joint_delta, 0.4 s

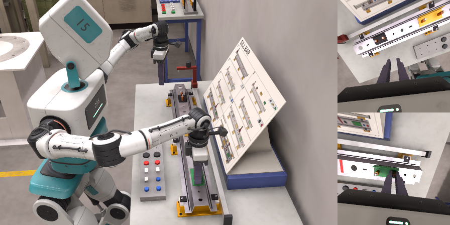R joints 109 24 -105 68 108 -90 28, 566 -170 105, 0 0 -100, 23 -97 0, 12. L joints 130 73 -96 114 -65 114 -134, 338 350 212, 0 0 -100, 0 -100 0, 22. Torso joints 297. Base. Camera 648 -1070 982, -16 82 -55, 98 18 -3

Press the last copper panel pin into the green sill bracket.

R502502502503499501501522 L500500500500500500500500 B500500500
